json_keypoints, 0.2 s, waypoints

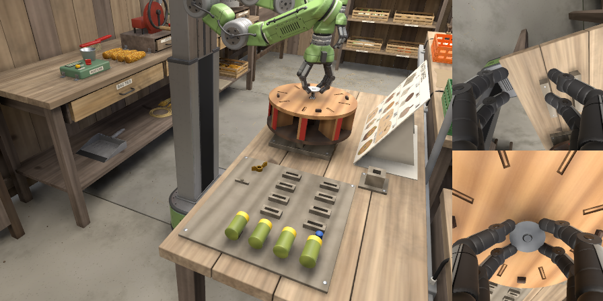R 470 -194 1005, 0 1 -100, 87 50 0, 28, tips 18 -22 146, 18 22 146, -18 22 146, -18 -22 146. L 399 443 1007, -4 -13 -99, 94 -34 0, 50, tips 18 33 147, 18 -33 147, -18 -33 146, -18 33 147. Base. Camera 684 -1319 1414, -37 77 -52, 90 44 1
{"right": {"points": [470.6, -194.7, 1124.5, 449.2, -205.7, 1004.5, 491.0, -181.5, 1004.6], "thumb": [18.2, -22.4, 145.6], "index": [18.4, 21.9, 145.5], "middle": [-18.4, 21.8, 145.6], "ring": [-18.4, -22.3, 145.6]}, "left": {"points": [404.2, 458.6, 1125.6, 432.0, 431.6, 1006.9, 366.5, 455.0, 1006.6], "thumb": [18.4, 33.0, 146.8], "index": [18.4, -32.6, 146.7], "middle": [-18.4, -32.6, 146.3], "ring": [-18.4, 32.9, 146.6]}, "base": [0.0, 0.0, 0.000]}

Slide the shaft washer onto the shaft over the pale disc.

{"right": {"points": [471.3, -195.6, 1119.0, 456.0, -203.0, 999.0, 485.2, -186.1, 999.0], "thumb": [18.5, -22.8, 145.7], "index": [18.4, 22.0, 145.4], "ring": [-18.4, -22.7, 145.8]}, "left": {"points": [404.0, 458.5, 1125.7, 432.2, 431.4, 1006.9, 366.1, 455.0, 1006.6], "thumb": [18.4, 33.1, 146.7], "middle": [-18.4, -32.3, 146.3], "ring": [-18.4, 32.7, 146.6]}, "base": [-0.1, 0.0, 0.000]}
